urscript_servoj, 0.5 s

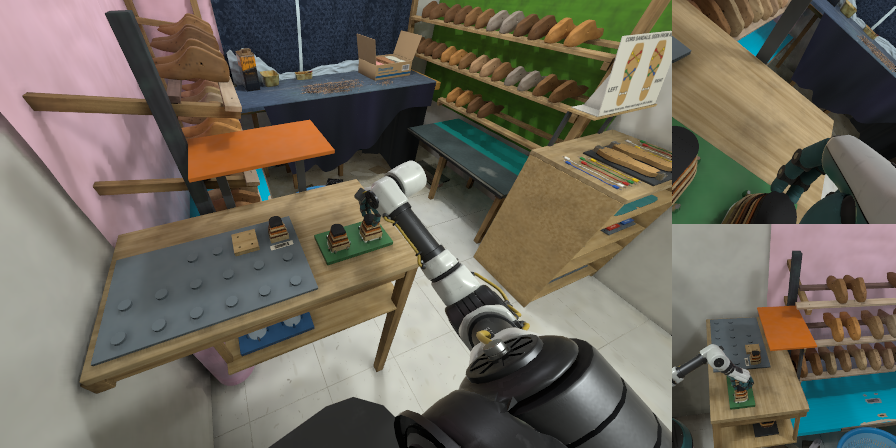R joints 18 38 98 31 -78 14, 513 -445 86, 0 0 -100, 99 -17 0, 34, tips 16 22 124, 24 71 126, 6 71 125, -10 43 56, -22 42 51. Torso joints 457. Base. Head -31 44. Camera 62 -49 624, 62 -38 -69, -52 -85 0
servoj([0.3121, 0.6657, 1.7140, 0.5372, -1.3660, 0.2449])
rq_move(163)
set_thumb([0.016, 0.022, 0.124])
set_index([0.024, 0.071, 0.126])
set_middle([0.006, 0.071, 0.125])
set_ring([-0.010, 0.043, 0.056])
set_little([-0.022, 0.042, 0.051])
set_torso([0.457])
set_base([0.000, 0.000, 0.0000])
set_head([-0.5493, 0.7598])

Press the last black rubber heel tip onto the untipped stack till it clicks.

servoj([0.3107, 0.6588, 1.7033, 0.5312, -1.3570, 0.2390])
rq_move(202)
set_thumb([0.016, 0.035, 0.121])
set_index([0.023, 0.064, 0.124])
set_middle([0.006, 0.065, 0.123])
set_ring([-0.010, 0.042, 0.056])
set_little([-0.021, 0.042, 0.050])
set_base([0.000, 0.000, 0.0001])
